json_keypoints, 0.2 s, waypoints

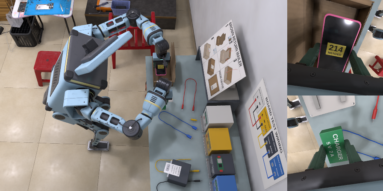R 538 -184 129, 0 0 -100, 100 -1 0, 44. L 549 121 94, 1 0 -100, -100 0 -1, 69. Base. Camera 402 -1023 1679, 1 50 -87, 100 -3 0
{"right": {"points": [538.1, -184.5, 248.9, 505.7, -184.0, 129.0, 569.6, -184.9, 128.7]}, "left": {"points": [548.1, 121.5, 214.5, 504.2, 121.2, 94.2, 593.5, 121.1, 94.8]}, "base": [0.0, 0.0, 0.000]}

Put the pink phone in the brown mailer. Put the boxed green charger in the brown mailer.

{"right": {"points": [538.0, -184.5, 248.9, 510.1, -184.1, 129.0, 565.2, -184.8, 128.8]}, "left": {"points": [552.9, 120.1, 198.5, 513.6, 119.8, 78.2, 593.6, 119.8, 78.7]}, "base": [-0.1, 0.1, 0.000]}
